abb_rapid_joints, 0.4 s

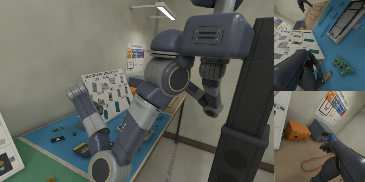R joints 86 34 -82 120 4 -74 41, 481 -359 121, 32 -12 -94, 82 -46 34, 96, tips 15 -12 123, 21 106 124, 4 106 125, -13 107 122, -28 104 102. L joints 68 34 -63 102 -114 84 110, 462 213 61, 31 1 -95, -23 97 -7, 0, tips 18 -36 106, 19 -54 108, 7 -45 64, -10 -43 57, -22 -41 52. Torso joints 568. Base. Camera -132 572 434, 64 -72 -28, -73 -68 8
T_ROB_R: MoveAbsJ [86.3,34.4,-81.9,120.0,4.1,-73.7,40.9], vmax, fine, tool0;
T_ROB_R: g_MoveTo 96.0;
T_ROB_R: Set_thumb [14.9,-12.0,123.1];
T_ROB_R: Set_index [21.1,105.7,124.2];
T_ROB_R: Set_middle [3.9,106.3,125.3];
T_ROB_R: Set_ring [-12.5,106.7,121.6];
T_ROB_R: Set_little [-28.2,104.4,102.2];
T_ROB_L: MoveAbsJ [68.2,33.7,-63.4,102.4,-114.4,84.2,109.6], vmax, fine, tool0;
T_ROB_L: g_MoveTo 0.0;
T_ROB_L: Set_thumb [17.6,-35.6,106.3];
T_ROB_L: Set_index [19.2,-54.2,108.0];
T_ROB_L: Set_middle [6.7,-44.6,64.2];
T_ROB_L: Set_ring [-10.0,-42.6,57.2];
T_ROB_L: Set_little [-21.7,-41.4,52.3];
Set_torso [567.8];
Set_base [0.0,0.0,0.0];

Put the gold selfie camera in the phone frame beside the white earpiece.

T_ROB_R: MoveAbsJ [86.2,34.5,-81.9,119.9,4.1,-73.7,41.0], vmax, fine, tool0;
T_ROB_L: MoveAbsJ [62.8,26.5,-69.6,110.3,-123.1,86.0,127.6], vmax, fine, tool0;
T_ROB_L: Set_thumb [18.4,-39.5,104.2];
T_ROB_L: Set_index [19.7,-51.1,106.2];
T_ROB_L: Set_middle [6.7,-44.6,64.1];
T_ROB_L: Set_ring [-10.0,-42.8,56.9];
T_ROB_L: Set_little [-21.4,-41.4,52.5];
